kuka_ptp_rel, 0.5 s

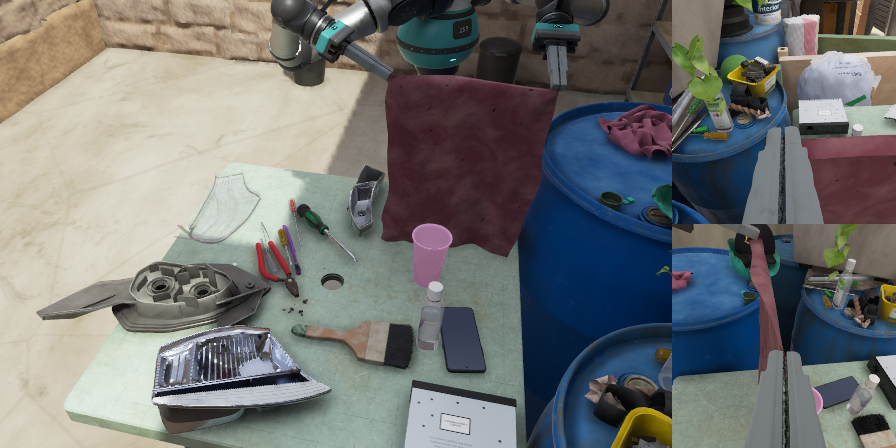R joints -31 63 76 100 -63 83 -37, 328 -440 437, 77 49 -40, 54 -84 1, 2. L joints 89 5 -73 84 -138 54 47, 551 -208 444, 70 -61 -37, -65 -76 0, 2. Torso joints 227. Camera 1132 -1059 886, -65 41 -64, 53 85 0

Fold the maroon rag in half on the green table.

R: GRIP(0.0)
L: GRIP(0.0)
